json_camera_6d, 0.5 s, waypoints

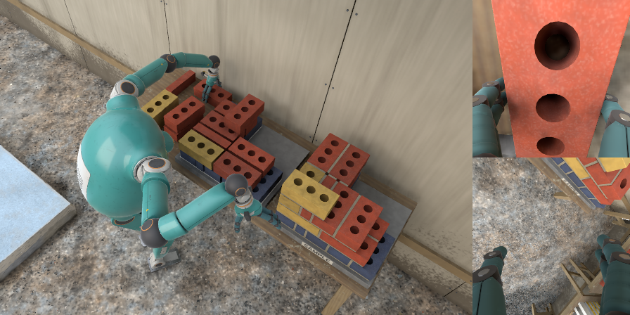R 74 239 1366, 31 66 69, 95 -19 -25, 126, tips 0 -75 146, 12 74 147, -12 74 147. L -142 -378 2346, -8 63 77, 61 -58 54, 121, tips 0 69 145, 12 -68 146, -12 -68 147. Base. Camera 1704, 4 -59 -80
{"right": {"position": [0.074, 0.239, 1.366], "rotation": [0.034, -0.729, 0.684, 0.950, -0.189, -0.249], "gripper": 0.126, "thumb": [0.000, -0.075, 0.146], "index": [0.012, 0.074, 0.147], "middle": [-0.012, 0.074, 0.147]}, "left": {"position": [-0.142, -0.378, 2.346], "rotation": [-0.788, -0.510, 0.343, 0.610, -0.580, 0.539], "gripper": 0.121, "thumb": [0.000, 0.069, 0.145], "index": [0.012, -0.068, 0.146], "middle": [-0.012, -0.068, 0.147]}, "base": [0.000, 0.000, 0.000]}

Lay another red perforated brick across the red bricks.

{"right": {"position": [0.074, 0.239, 1.366], "rotation": [0.034, -0.729, 0.684, 0.950, -0.189, -0.249], "gripper": 0.126, "thumb": [0.000, -0.075, 0.146], "index": [0.012, 0.074, 0.147], "middle": [-0.012, 0.074, 0.147]}, "left": {"position": [-0.143, -0.377, 2.346], "rotation": [-0.788, -0.510, 0.344, 0.611, -0.583, 0.536], "gripper": 0.109, "thumb": [0.000, 0.063, 0.145], "index": [0.012, -0.060, 0.146], "middle": [-0.012, -0.062, 0.147]}, "base": [0.000, 0.000, 0.000]}
